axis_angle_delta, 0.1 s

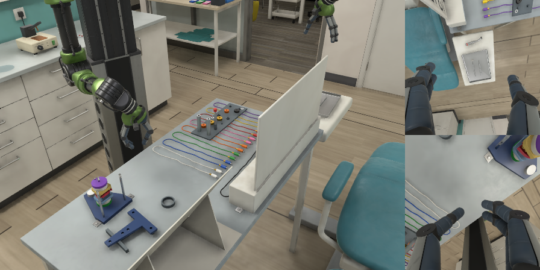R 437 -141 160, -1 -3 -100, -26 -97 3, 31, tips 0 -24 145, 12 24 146, -12 24 146. L 472 758 394, -1 0 -100, -99 -10 1, 126, tips 0 75 145, 12 -74 147, -12 -74 147. Base. Camera 1492 -518 909, -71 44 -55, 55 83 -3

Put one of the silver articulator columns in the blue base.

right position: -2.7 7.2 -0.2; rotation: 0.98 0.21 0.01 0.5; gripper: 2.3; thumb: 0.0 0.6 -0.1; index: 0.0 -0.5 0.0; middle: 0.0 -0.6 -0.1
left position: 0.0 0.0 0.0
base: 0.0 0.0 0.0
